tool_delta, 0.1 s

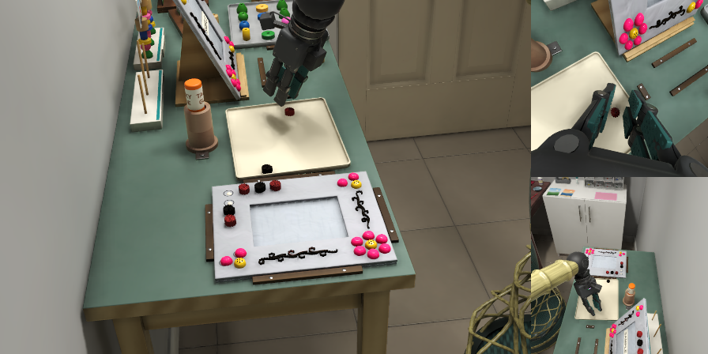R -7 633 1169, -31 91 28, 68 0 74, 25. Camera 1510, -4 58 81, 100 6 0

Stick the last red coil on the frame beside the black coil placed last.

R498501506499499500500
